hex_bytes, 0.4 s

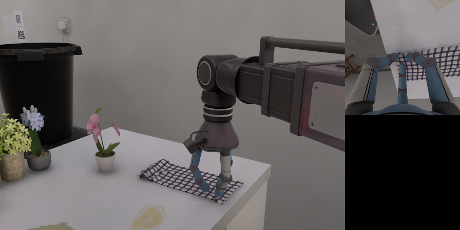R 91 353 665, -1 100 -3, -32 3 95, 20, tips 0 -19 147, 15 8 147, -15 9 147. Camera 1367, 0 28 96, 100 0 0

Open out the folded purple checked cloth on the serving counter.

82981280180681E717B068007C77F880A80D7F57F280F7F6
